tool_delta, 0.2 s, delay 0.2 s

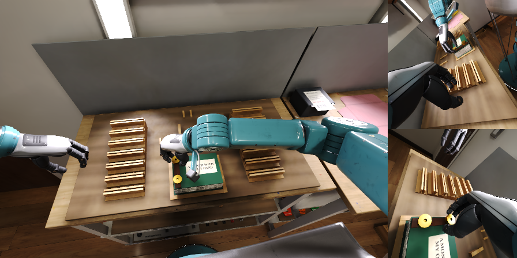R -56 495 263, 1 100 0, -86 1 51, 26, tips 14 26 124, 25 67 126, 7 67 125. L -331 439 217, 0 100 0, -89 0 -46, 33, tips 15 -23 124, 24 -71 125, 7 -70 126. Base. Head -12 52. Camera 1383, 0 79 62, 100 0 0

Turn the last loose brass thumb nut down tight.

R499501500499500412501t500500500i500501499m500500500 L500500500500500500501t500501500i500500500m500500500 B500500500 E499500
